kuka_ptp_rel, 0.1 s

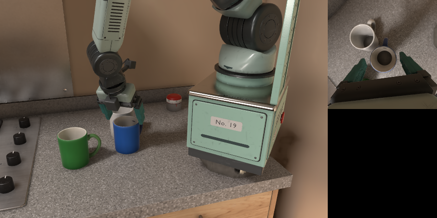R joints -63 46 -27 127 -9 24 -51, 304 108 1024, 9 -44 -89, -98 -20 0, 94. Camera -165 748 1389, 43 -81 -40, -88 -47 1

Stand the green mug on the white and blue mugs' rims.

PTP_REL {A1 -1.05, A2 -1.13, A3 -0.18, A4 -0.22, A5 -2.35, A6 0.04, A7 -1.77}
